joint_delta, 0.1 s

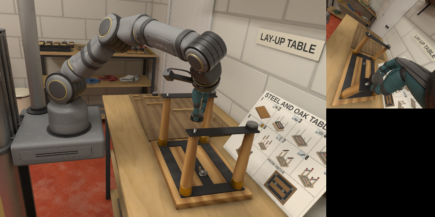R joints 28 39 -43 63 59 105 -116, 405 -291 298, 1 2 -100, 60 80 2, 29, tips 13 18 104, 20 60 105, 6 59 105. Torso joints 583. Base. Camera 119 -835 571, 30 87 -40, 95 -29 9

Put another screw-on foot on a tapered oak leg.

R493504503534496475475485t501515497i499492498m500494498 B500500500
